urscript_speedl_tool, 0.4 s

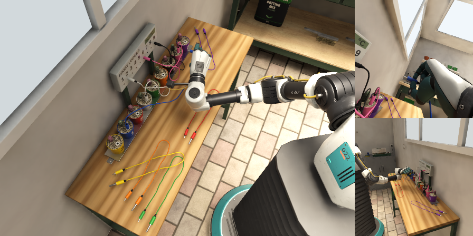R 69 853 822, 0 43 90, 21 -88 42, 0, tips 18 36 106, 19 56 108, 6 45 62, -10 44 55, -22 42 50. Base. Camera 1064, -1 86 51, 100 1 0

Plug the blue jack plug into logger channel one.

speedl(in_tool([-0.006, 0.004, 0.008, 0.01, 0.00, 0.01]), a=5)
rq_move(255)
set_thumb([0.000, 0.000, 0.000])
set_index([0.000, 0.000, 0.000])
set_middle([0.000, 0.000, 0.000])
set_ring([0.000, -0.003, 0.003])
set_little([0.000, 0.000, 0.000])
set_base([0.032, 0.029, 0.000])
